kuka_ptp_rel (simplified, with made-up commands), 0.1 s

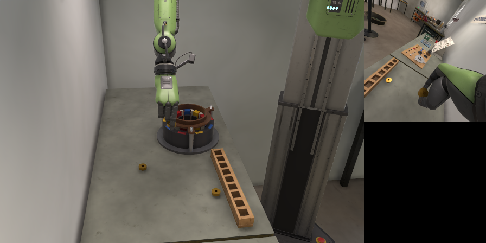R joints -51 107 103 2 88, 425 -407 220, 0 0 -100, 92 40 0, 11, tips 16 29 124, 16 65 125, 7 45 63, -10 43 56. Torso joints 909. Base. Camera 1228 -97 725, -82 -28 -50, -34 94 2

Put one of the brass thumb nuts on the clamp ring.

PTP_REL {A1 -0.03, A2 -0.61, A3 0.63, A4 -1.38, A5 0.41}
GRIP(0.0)
